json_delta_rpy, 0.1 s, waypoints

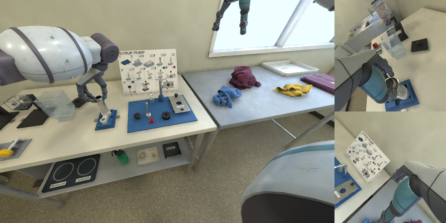R 601 -621 411, 0 0 -100, 100 0 0, 119, tips 21 -14 152, 30 130 154, 6 130 155. L 823 0 136, 0 -2 -100, -23 -97 2, 37, tips 22 -30 153, 33 -87 155, 9 -87 154. Base. Camera 221 -45 478, 62 -40 -68, -54 -84 0

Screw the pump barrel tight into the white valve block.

{"right": {"position": {"x": 0.3, "y": 1.0, "z": -0.8}, "rotation": {"roll": 0.1, "pitch": -0.2, "yaw": 0.0}, "thumb": {"thumb_x": 0.0, "thumb_y": 0.1, "thumb_z": 0.0}}, "left": {"position": {"x": -1.7, "y": 1.1, "z": 4.0}, "rotation": {"roll": 0.9, "pitch": 0.4, "yaw": 35.6}, "grip": 0.32, "thumb": {"thumb_x": -0.1, "thumb_y": 1.0, "thumb_z": 0.0}, "index": {"index_x": -0.2, "index_y": 0.3, "index_z": 0.0}, "middle": {"middle_x": 0.0, "middle_y": 0.1, "middle_z": 0.0}}, "base": {"forward": -0.1, "left": 0.0, "turn_left": 0.0}}
